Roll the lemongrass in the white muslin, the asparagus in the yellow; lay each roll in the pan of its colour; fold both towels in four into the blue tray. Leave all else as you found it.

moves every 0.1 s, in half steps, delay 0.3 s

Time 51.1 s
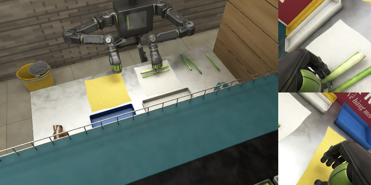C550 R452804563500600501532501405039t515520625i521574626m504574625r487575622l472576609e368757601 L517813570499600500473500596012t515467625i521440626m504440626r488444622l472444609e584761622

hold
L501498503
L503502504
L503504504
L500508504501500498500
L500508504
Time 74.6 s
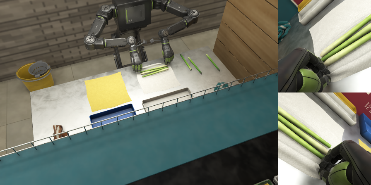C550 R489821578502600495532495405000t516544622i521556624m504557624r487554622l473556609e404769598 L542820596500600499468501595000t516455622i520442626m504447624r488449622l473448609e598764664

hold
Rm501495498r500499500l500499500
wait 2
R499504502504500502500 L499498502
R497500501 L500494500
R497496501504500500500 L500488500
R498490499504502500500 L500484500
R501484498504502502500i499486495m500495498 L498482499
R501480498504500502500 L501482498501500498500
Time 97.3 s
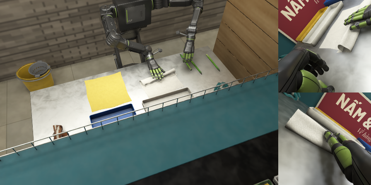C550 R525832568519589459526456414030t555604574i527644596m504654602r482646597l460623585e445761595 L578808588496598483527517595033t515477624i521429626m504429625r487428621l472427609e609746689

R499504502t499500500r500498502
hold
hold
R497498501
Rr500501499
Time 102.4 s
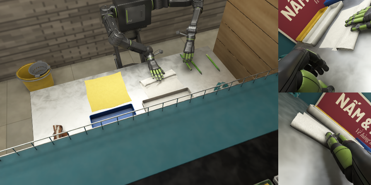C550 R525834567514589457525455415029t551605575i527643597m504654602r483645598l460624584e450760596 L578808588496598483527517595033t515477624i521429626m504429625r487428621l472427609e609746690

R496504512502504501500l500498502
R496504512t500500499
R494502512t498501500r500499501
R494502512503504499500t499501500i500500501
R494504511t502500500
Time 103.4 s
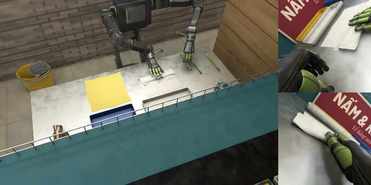C550 R524834572512589456521455413030t552605574i527645595m504654602r482646596l460623584e451761596 L578808588496598483527517595033t515477624i521429626m504429625r487428621l472427609e609746689

R494504511l500497503
Rl500496503
Rr500498502l500496503
R498506504504500500500l500496503
R498508504l500498501
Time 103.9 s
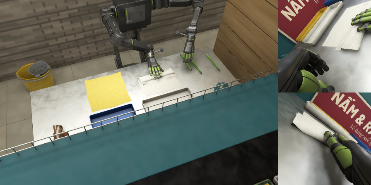C550 R523834574510589455519454413030t555604574i527644597m504654602r482645597l460623585e452761597 L578808588496598483527517595033t515477624i521429626m504429625r487428621l472427609e609746689

Rl500498500
Rr500499501
Rl500498499
Rl500499500
hold
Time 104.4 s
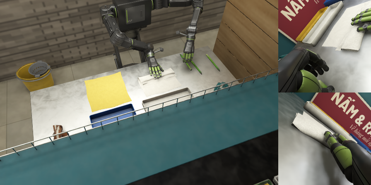C550 R523834574510589455519454413030t555604574i527643597m504654602r482645598l460623586e453761597 L578808588496598483527517595033t515477624i521429626m504429625r487428621l472427609e609746689

Rl500499501
Ri500497504r500497503l500500501
Rl500499501 L495498497
R496502503r500497504l500499501 L490496486501496498500
R496498503503498499500i500496504l501499502 L482496470503490499500
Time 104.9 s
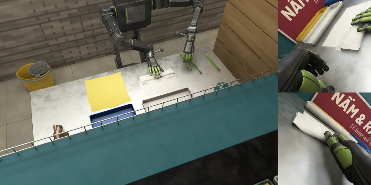C550 R523834574510589456518454413030t555604574i527644596m504654602r482646596l460621585e452761597 L578808588496598483527517595033t515477624i521429626m504429625r487428621l472427609e609746689

R497496501503496499500i500497504r500497504 L473496457503488499500
R498494499502496501500i500497504l501499502 L465496446504486500500
R498492499502494501500i500497503l500501500 L462492435505482498500
R498490499503494499500l499502499 L461492432505480498500
R500490496503494499500r501500499l499502498 L459492431504480497500
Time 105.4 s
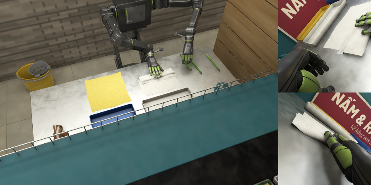C550 R523834574511589456519455413030t555604574i527644597m504654602r482645598l461621586e452761596 L575807583497599485521516596033t515477624i521429626m504429625r487428621l472427609e607744682

R501490494500494500500i500500499r500502498 L459494431503480499500
R501492489i500502498 L461494432504480500500e443492423
R501496489500498500500i500503497r500501499l500499501 L459494431504480500500
R503498490501498498500r500501498l500499501 L457494430505480498500
R503500490501496498500l500502497 L456500432505480498500
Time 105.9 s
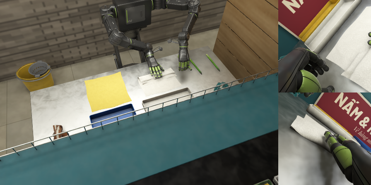C550 R524832573513590458524456414028t555604574i526641600m504654602r483644599l460622587e450758596 L564806564500599489504511599033t515477624i521429626m504429625r487428621l472427609e596742662

R501498489r500502497 L453502435504480500500
R501496489498498499500 L450506440502478501500
R503496490498498499500l499503496 L445514444503478499500
R503498490500498500500r500502497 L446522452503480499500
R503502490500498500500 L451530461500484500500
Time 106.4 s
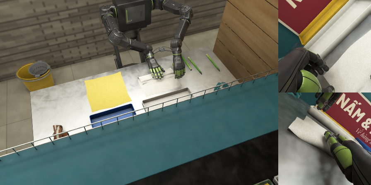C550 R525832570515590458526456414030t555604574i527643597m504654602r483643600l461620589e449758595 L553806546501600495485505599033t515477624i521429626m504429625r487428621l472427609e577743643

R502504492501498498500 L466534475500486500500
R501508498 L483534489
R500506500 L495530497
R501506503 L501524503
R501504503l500502496 L500516504
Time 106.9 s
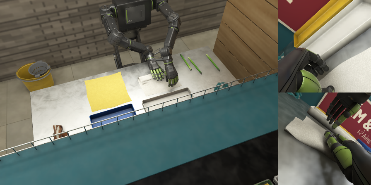C550 R526833567516590459528456415030t555604574i527643597m504654602r483642601l461620588e449758595 L541814533501600498469502595033t515477624i521429626m504429625r487428621l472427609e555751631

Rl500502496 L501506503
R499502502t501500500l500500499
Rl500500498
Rl500500498
Rt501499501l499503494
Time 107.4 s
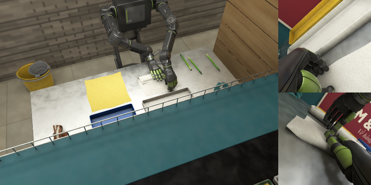C550 R526834567516589458527455415029t555604574i527643597m504654602r483642601l460622587e449759595 L540820533501600498468502595033t515477624i521429626m504429625r487428621l472427609e552755630

Rl499503494
Rl500501496 L500498504
Rl500501497
Rt500499501l500500499 L500496504
Rl500500501
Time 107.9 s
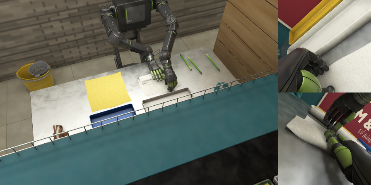C550 R526834566516589458527455415030t556604574i527643597m504654602r483642601l460623586e449759595 L540820533501600498468502595033t515477624i521429626m504429625r487428621l472427609e552755630

hold
hold
hold
L501500503
Rt501499502 L501502503
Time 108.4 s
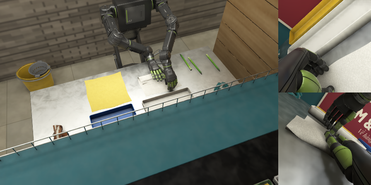C550 R526834567517589459527455415030t555604574i527643597m504654602r483642601l460623585e449759595 L540819533501600498468503595033t515477624i521429626m504429625r487428621l472427609e553755630

L498504504
L498504504
L498504504
Rt501499501 L499506502
hold
Lt501500501
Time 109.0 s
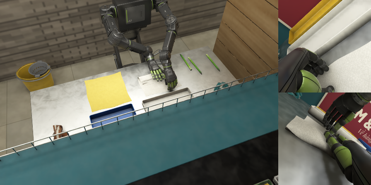C550 R526834567517589458527455415030t556604574i527643597m504654602r483642601l460623585e449759595 L540820533501600497468503595033t514477624i521429626m504429625r487428621l472427609e553756630

Rt500499501
hold
L500506504t502500500
hold
Lt502501500
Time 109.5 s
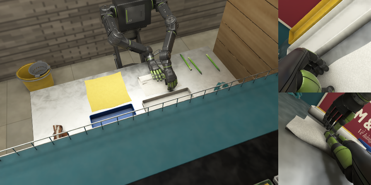C550 R526834567517589458527455415030t556604574i527643597m504654602r483642601l460623585e449759595 L540820533501600498468502595033t514477625i521429626m504429625r487428621l472427609e552756630

hold
R497502505t500499502
R498502508
R497502510
R496504512
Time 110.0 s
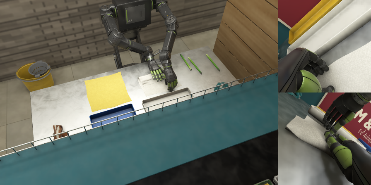C550 R526834567517589458527455415030t556604574i527643597m504654602r483642601l460623585e449759595 L540820533501600498468502595033t515477624i521429626m504429625r487428621l472427609e552756630

R494504512r499503496
R494504512r499503495 Lt502501500
R496504512r499504495
R496504512r499504494
R496504512r500503496
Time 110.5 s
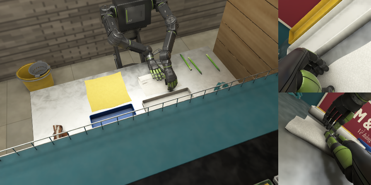C550 R525834569517589458527455415030t555604575i527643597m504654602r483643600l460623585e449759595 L540820533501600498468502595033t515477624i521429626m504429625r487428621l472427609e552756630

R494504511t501499501r500502498
R494504512r500501498 Li500500499
R495504513r500502498
R495504513r500499500
R495504513
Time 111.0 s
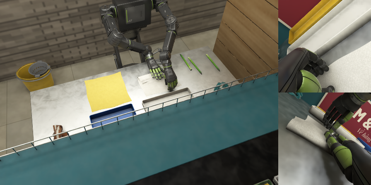C550 R524834571517589458527455415030t555604574i527643597m504654602r482645597l460623585e449760595 L540820533501600498468502595034t515477624i521429626m504429625r487428621l472427609e552756630

R495504513
R495504513
R495504513
R496504512t502498501
R494504511 Lt501501501
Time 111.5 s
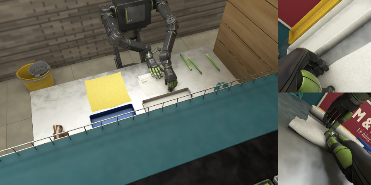C550 R524834573517589458527455415030t555604574i527643597m504654602r482644597l460623585e448760595 L540820533501600498468502595034t515478624i521429625m504429625r487428621l472427609e552756630

R495504513
R495504513t501499502l500499501
R495506513t499500502
R496506512t498500502
R496504512l500499502 L498504504
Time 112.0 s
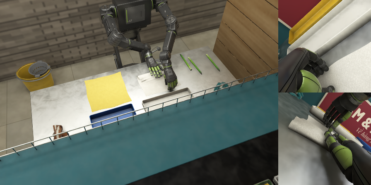C550 R523834576517589458527455415030t555604574i527643597m504654602r482644597l460623585e448760595 L540820533501600498468502595034t515477625i521429625m504429625r487428621l472427609e552756630

R494504512t498499502
R494504512 L498506504
R494504512
R496506512t499499502
R496506512t498500501l500496504 Lt500501500
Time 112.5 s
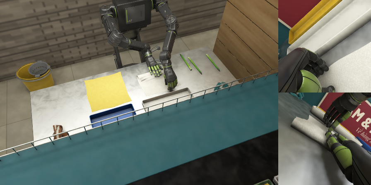C550 R522834578517589458527455415029t553605574i527643597m504654602r482644597l460624585e449760595 L540820533501600498468502595034t515478625i521429625m504429625r487428621l472427609e552756630

R496504512t496501501 L499504502
R496504512l501497503
R496504512l501499501 L499506502
R495504513 Lt501500500
R495504513t505499499i500499501r500500501
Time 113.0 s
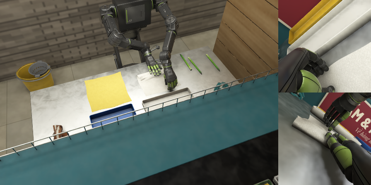C550 R521834580516589458528455415029t550605575i527644596m504654602r482645597l459623585e449760596 L540820533501600498468502595034t515478625i521429625m504429625r487428621l472427609e552756630

R496504512t506499499 L500504504t501499500
R496504512t506499499i500498502 Lt501499500
R497504510l500498502 Lt501500500
Rr500498502 Lt501500500
Rt501499500i500498503r500498503 Lt501500500
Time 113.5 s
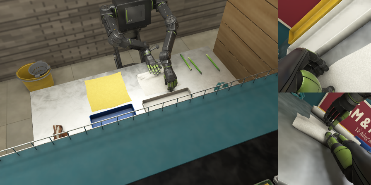C550 R520835582516589458527455415030t554604575i527645595m504654602r482646596l460623584e449761596 L540820533501600498468502595034t515478625i521429625m504429625r487428621l472427609e552756630

Rl501498502 Lt501499500
Rt499500500r501497503 Lt501499500
Rt500501500i500497503 Lt501499500
L499506502t500499500
Ri500497503 Lt500499500
